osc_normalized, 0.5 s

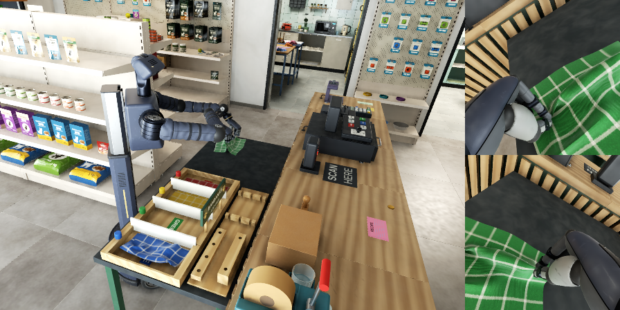R 543 75 68, 13 13 -98, 78 -63 2, 0, tips 15 42 126, 17 55 127, 7 45 63, -10 43 56, -22 42 51. L 634 206 15, -9 -16 -98, -81 58 -2, 0, tips 13 -34 124, 18 -42 122, 7 -43 66, -10 -40 58, -21 -40 53. Base. Camera 17 -1577 929, 28 83 -49, 95 -30 5

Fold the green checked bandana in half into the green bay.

[0.000, 0.000, 0.000, 0.000, 0.000, 0.000, 1.00, 0.000, 0.000, 0.000, 0.000, 0.000, 0.000, 0.000, 0.000, 0.000, 0.000, 0.000, 0.000, 0.000, 0.000, 0.000, 0.007, -0.005, 0.065, 0.000, 0.000, 0.000, 1.00, 0.000, 0.000, 0.000, 0.000, 0.000, 0.000, 0.000, -0.007, -0.012, -0.006, -0.004, -0.003, -0.003, -0.007, -0.006, 0.000, 0.000, 0.000]
